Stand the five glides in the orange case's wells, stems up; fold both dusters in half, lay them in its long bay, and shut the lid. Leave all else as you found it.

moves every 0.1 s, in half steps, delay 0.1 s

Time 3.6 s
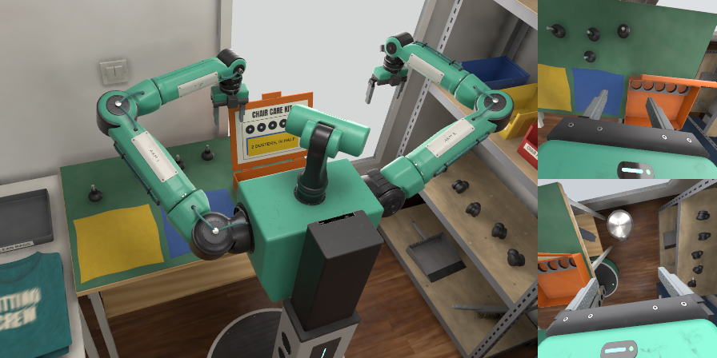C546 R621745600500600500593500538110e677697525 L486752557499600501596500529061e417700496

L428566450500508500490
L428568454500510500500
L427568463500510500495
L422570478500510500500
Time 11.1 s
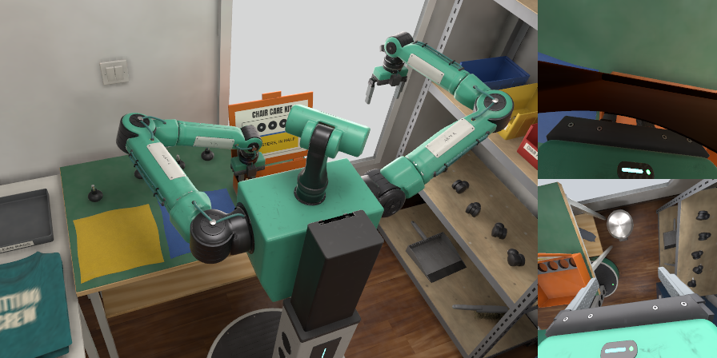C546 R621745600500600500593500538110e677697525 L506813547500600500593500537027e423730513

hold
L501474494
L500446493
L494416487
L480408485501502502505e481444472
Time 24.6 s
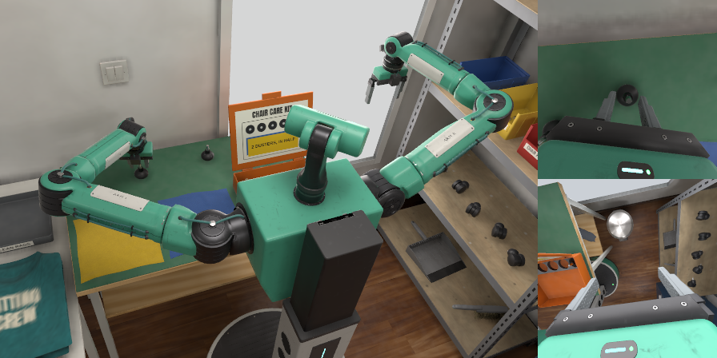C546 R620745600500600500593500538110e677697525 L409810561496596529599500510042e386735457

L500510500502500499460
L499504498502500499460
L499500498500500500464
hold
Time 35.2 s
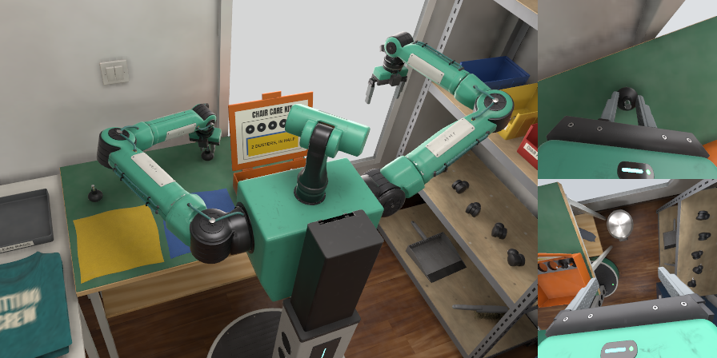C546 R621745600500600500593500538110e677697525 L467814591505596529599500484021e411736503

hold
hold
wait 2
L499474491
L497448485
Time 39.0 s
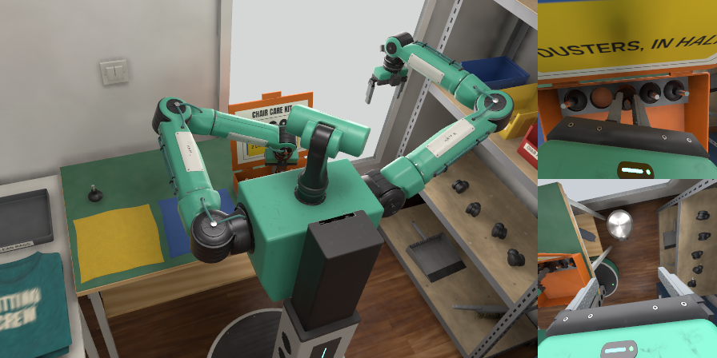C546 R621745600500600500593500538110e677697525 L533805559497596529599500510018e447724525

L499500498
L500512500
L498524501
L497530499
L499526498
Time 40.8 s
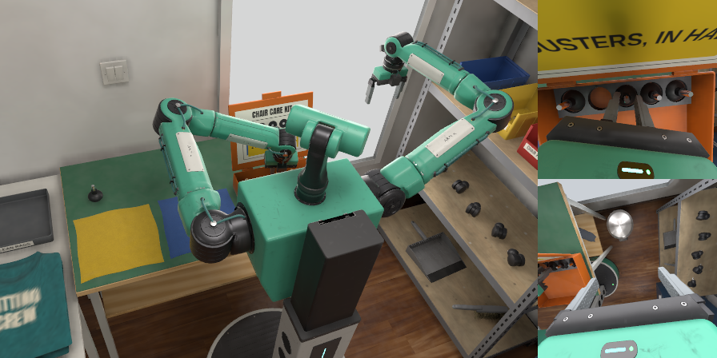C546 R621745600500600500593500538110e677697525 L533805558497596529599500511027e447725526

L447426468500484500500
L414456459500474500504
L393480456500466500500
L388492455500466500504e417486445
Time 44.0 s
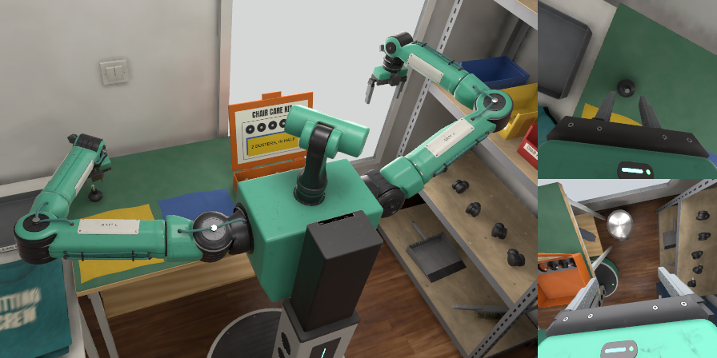C546 R620745600500600500593500538110e677697525 L378801528483596524581500559044e385736422

hold
hold
hold
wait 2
L498512501
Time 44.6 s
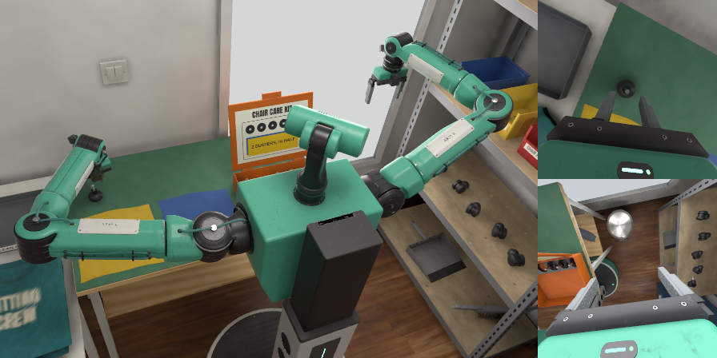C546 R620745600500600500593500538110e677697525 L378801528483595524581500559044e384736422

L493526504
L491538508e498496523
L491540508
L493536507
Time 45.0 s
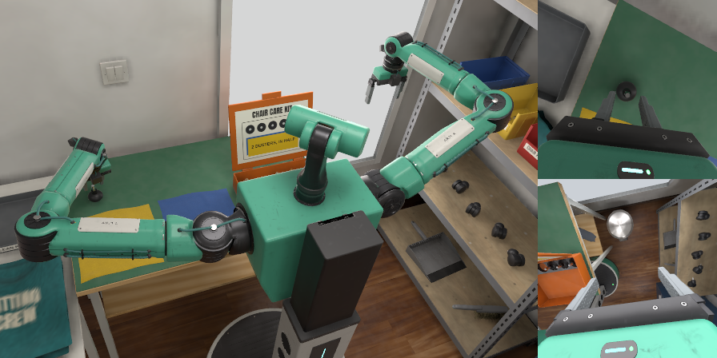C546 R620745599500600500593500538110e677697525 L377806529483596524581500559044e384736424

L493528504
L495518503
L498510501500500500460
L500504500500500500460
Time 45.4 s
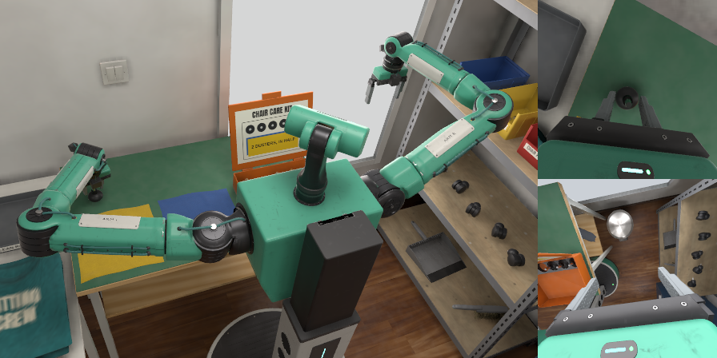C546 R620745600500600500593500538110e677697525 L375813531483596524581500559044e384736427

L502500499500500500467
L501500497
hold
hold
L503476493
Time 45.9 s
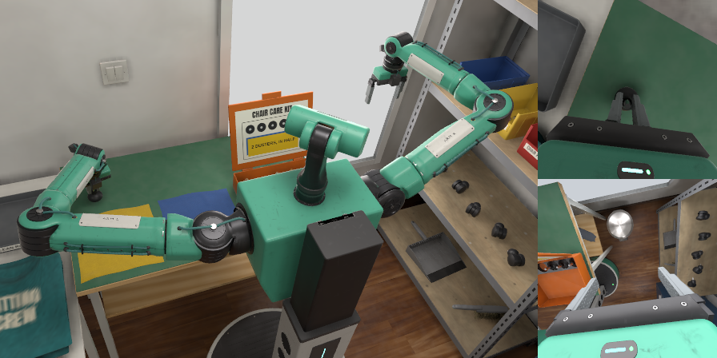C546 R620745599500600500593500538110e677697525 L375813531483596524581500559017e384736427

L509448489
L520418484
L534406482
L562416488
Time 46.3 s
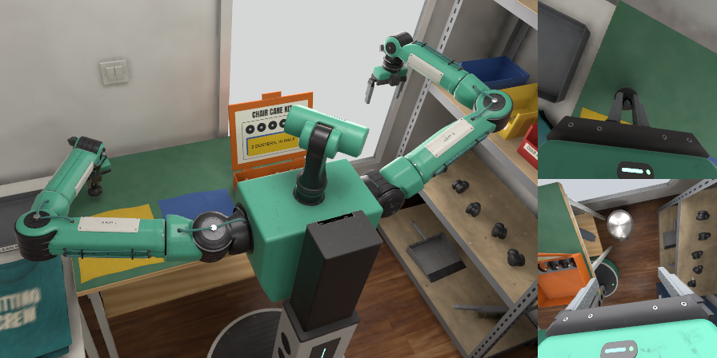C546 R620745599500600500593500538110e677697525 L378802529483595524581500559017e384736423

L587436497e501478509
L604466505
L612484509
L617496508
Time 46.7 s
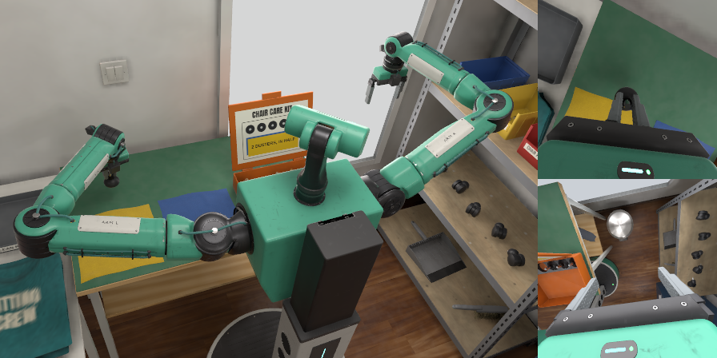C546 R620745599500600500593500538110e677697525 L396791529482595524581500559017e385732424

L617498508e501476559
L615498509e503470565
L615496509e506470573
L615496509e510472583
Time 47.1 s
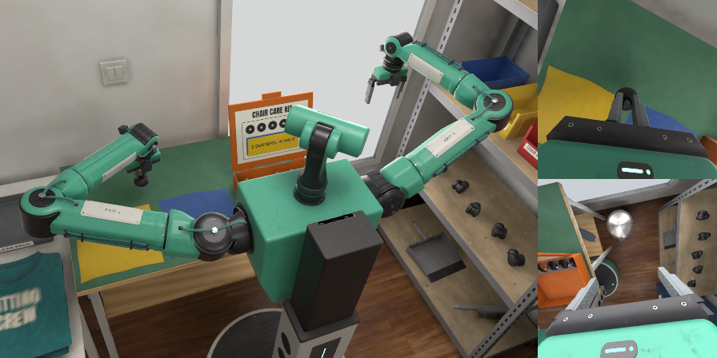C546 R620745600500600500593500538110e677697525 L420790531482596524581500559017e385728435

L615498509e514472589
L615498509e520470595
L614498508e529470601
L613496511e538470607
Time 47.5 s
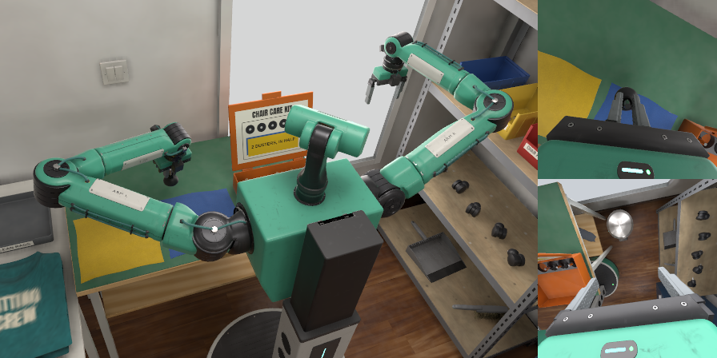C546 R620745600500600500593500538110e677697525 L444790533482596524581501559017e388721453

L615496509e545472610
L615498509e552474610
L613498511502502499500e560478607
L614498512502508499500e568482604
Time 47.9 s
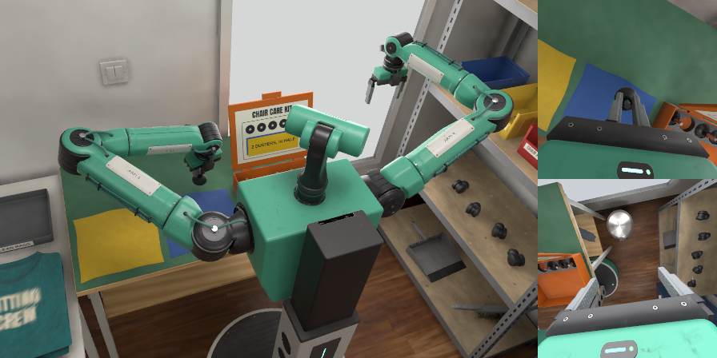C546 R621745600500600500593500538110e677697525 L467790536482596524581501559017e397715476

L615496517501514497500e573486598
L614496522499522498500e576490591
L607498527500528500500e575496582
L599498530502534499500e570500568
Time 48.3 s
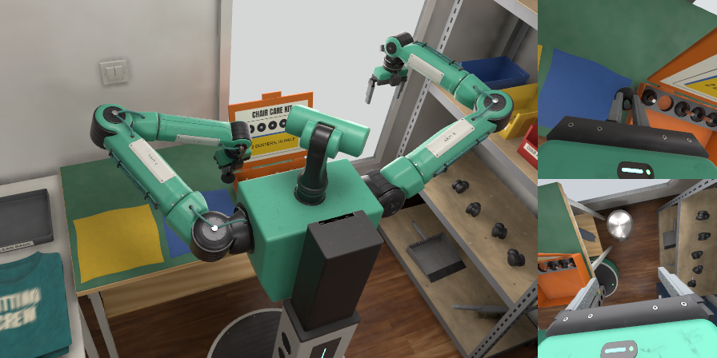C546 R621745600500600500593500538110e677697525 L491790541485596525587501549017e412711497

L593498531502538499500
L588500530502538499500
L581506530502536499500
L566528530501532497500
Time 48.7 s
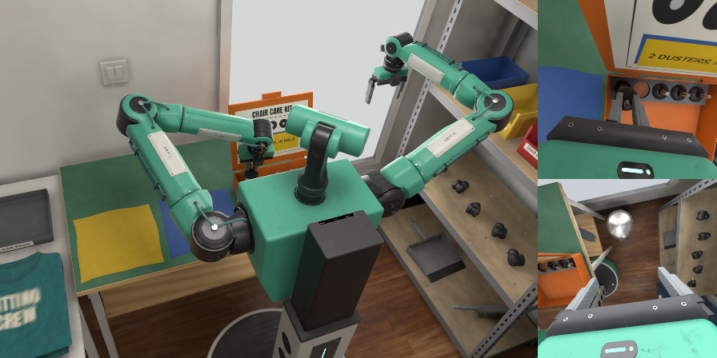C546 R621745600500600500593500538110e677697525 L511790548492595529597501525017e426712510

L545552528499524498500
L521560520500512500500
L502552511
L497534502
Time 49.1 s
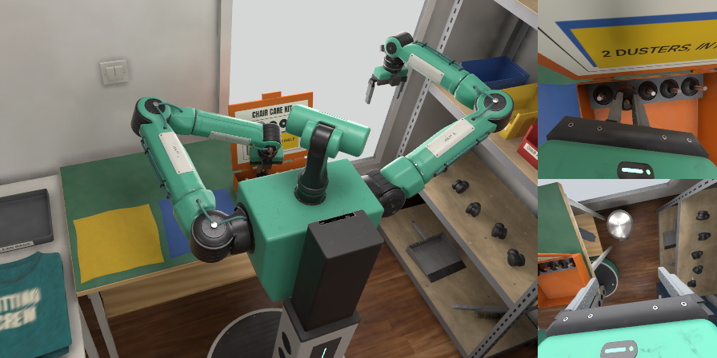C546 R621745600500600500593500538110e677697525 L519800553496596529599501511017e434719518

L499518498
L498508497
L498504497
hold
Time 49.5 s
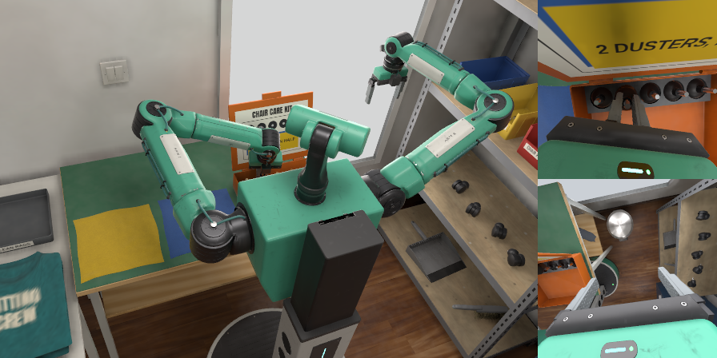C546 R621745600500600500593500538110e677697525 L519804553497596529599500511017e434722519

hold
L499498498
hold
L499500498
L500512500
L500526500
L500530500
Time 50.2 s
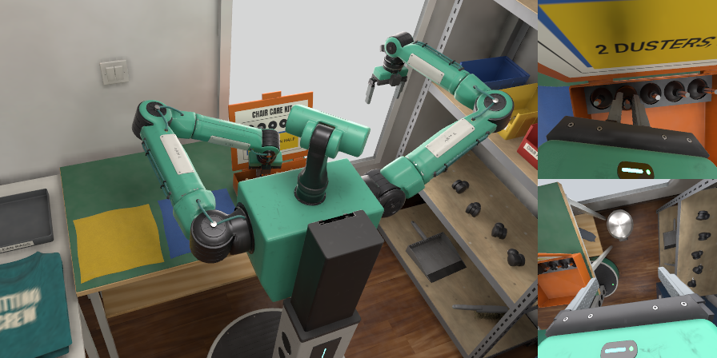C546 R621745600500600500593500538110e677697525 L519806554497596529599500511017e434723519

L499526498
L499518498
L501510497e505504504
Le504498502
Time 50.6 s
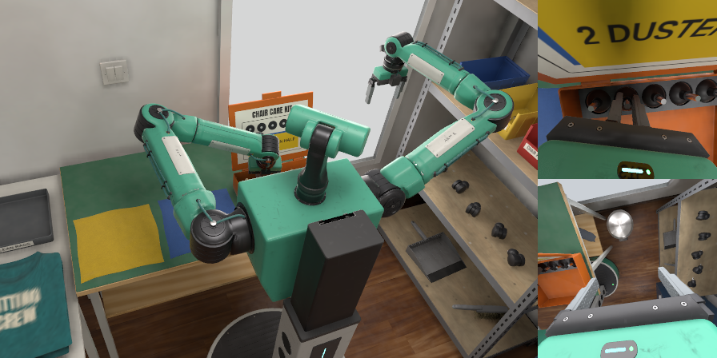C546 R621745600500600500593500538110e677697525 L519812554497596529599500511017e435727520

L499500498502500499510
hold
L498500497500500500500
hold
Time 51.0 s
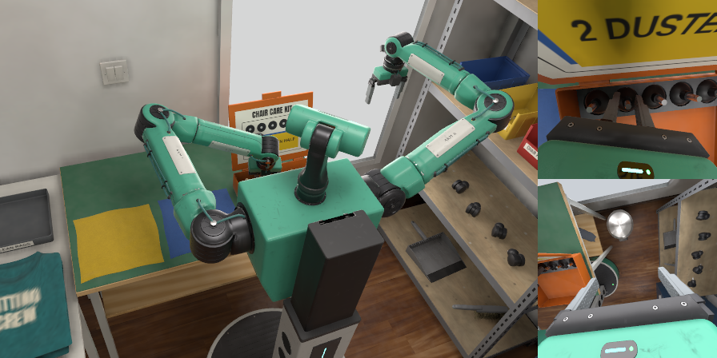C546 R621745600500600500593500538110e677697525 L519812554497595530599500511027e435727520

hold
hold
L499476496
L500452493
L502428489
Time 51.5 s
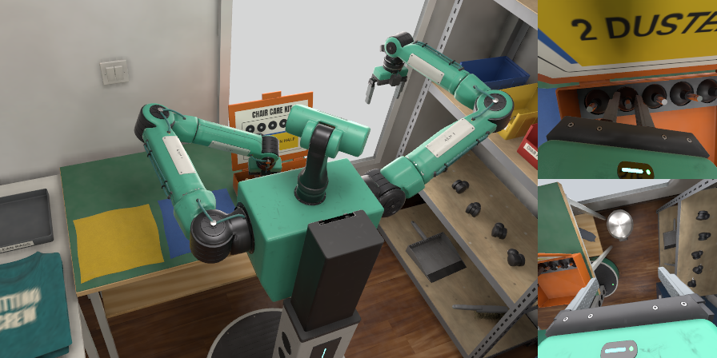C546 R621745600500600500593500538110e677697525 L519811554497596529599500511027e435726520

L503416483497496499503
L502414477493488497500
L501426473487480495500
L499448469484476494503
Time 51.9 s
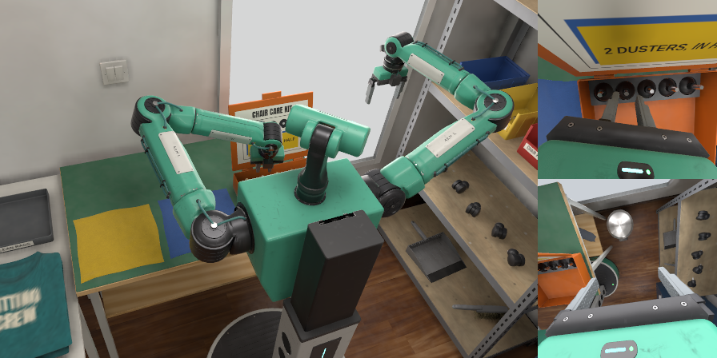C546 R621745600500600500593500538110e677697525 L520795551496596527599500514030e434717517

L498466472481474493506e498486494
L498474472481472493500
L498476472481472493500
L500476471482472495500
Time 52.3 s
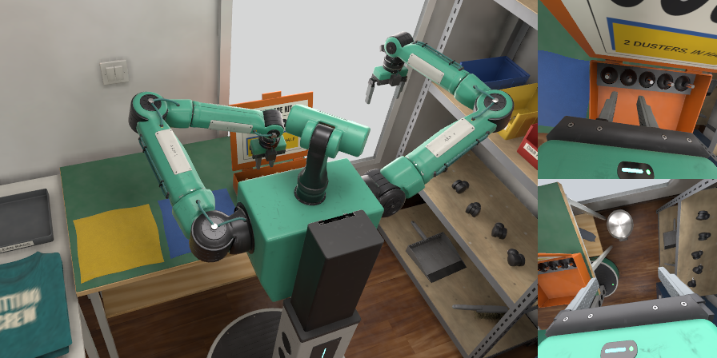C546 R621745600500600500593500538110e677697525 L520786546497599514594498533036e433713515

L499476474482474495504
L500482478485480496500
L499488484491486497500
L498492489496492498500
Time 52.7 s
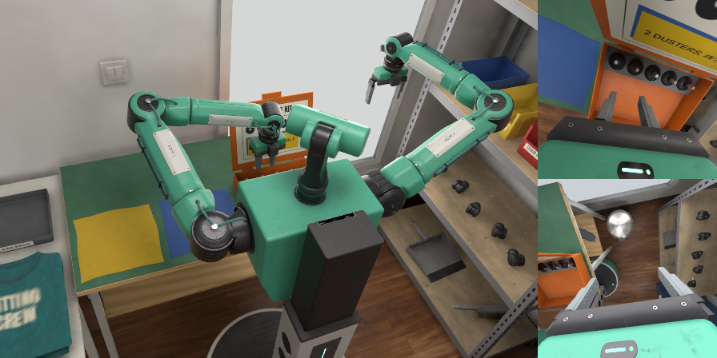C546 R621745600500600500593500538110e677697525 L520782541499600502587500550040e432712514

hold
hold
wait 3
L499500498
hold
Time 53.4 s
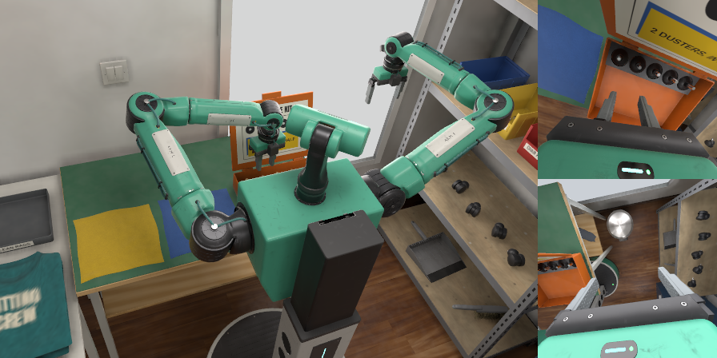C546 R621745600500600500593500538110e677697525 L520781540500600500585500553040e431712514

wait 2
B498502500
B491507500
B481515499
L496496491 B471524499
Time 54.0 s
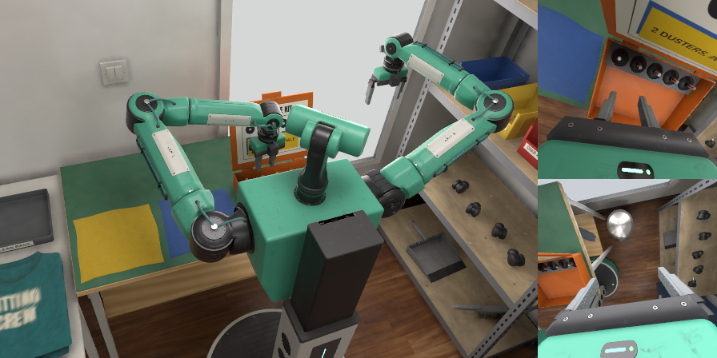C546 R620746599500600500593500538110e676697523 L519782539500600500585500553040e430712512

B463531498
B456536498
B451540498
B449542498
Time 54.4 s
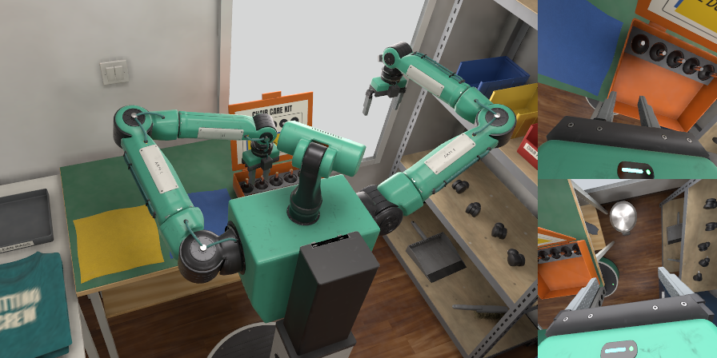C546 R615745579500600501593500537110e671697504 L514781520500600500585500552040e425712494

B449542498
B451541498
B454538498
B460533498
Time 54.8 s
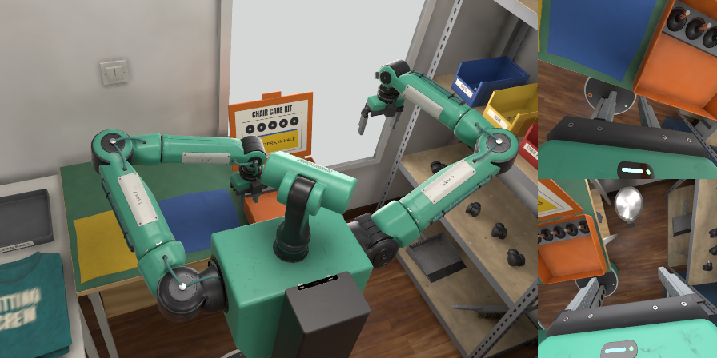C546 R608745553500600501593500537110e663697478 L506781494500600500586500552040e417712469

B468526499
B477518499
B487510499
hold
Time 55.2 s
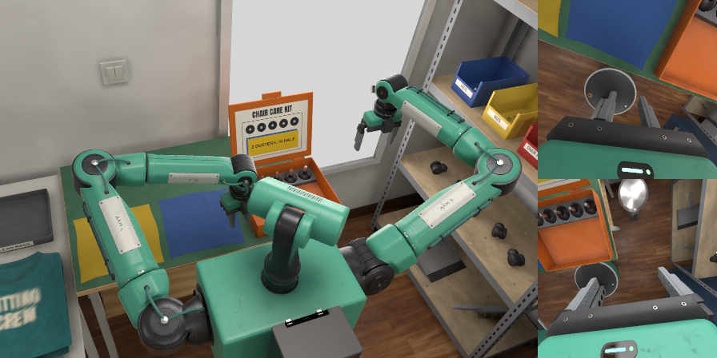C546 R603745535500600501593499536110e658697461 L501781477500600500586500551040e412713453

hold
hold
hold
hold
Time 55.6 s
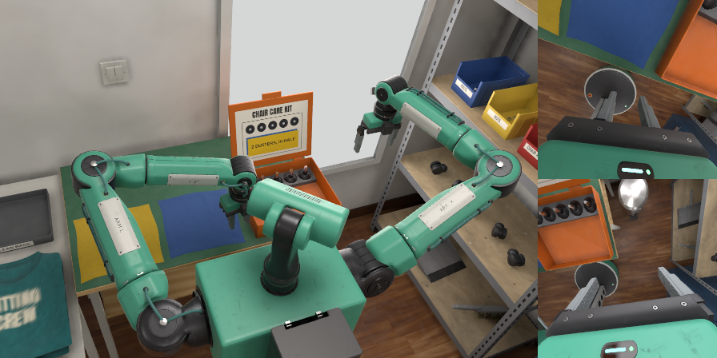C546 R603746535500600500593500536110e658697459 L501782477500600500586500551040e412713452

hold
hold
hold
hold
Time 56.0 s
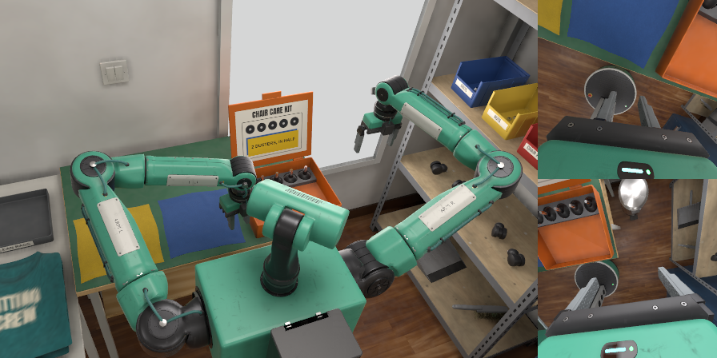C546 R603745534500600500593500536110e658697459 L501781476500600500586500551040e412712452

hold
hold
R499498496
R504500495
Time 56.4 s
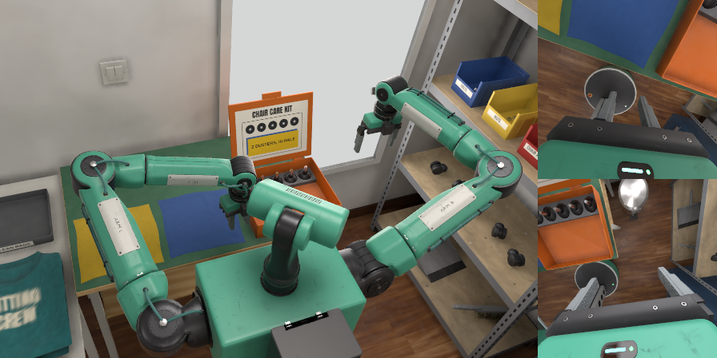C546 R603745534500600500593500536110e658697459 L501781476500600500586500551040e412712452

R508502494501502502500
R514502493499502503500
R519504489499502503500e510512491
R524506489501504504500e514514486
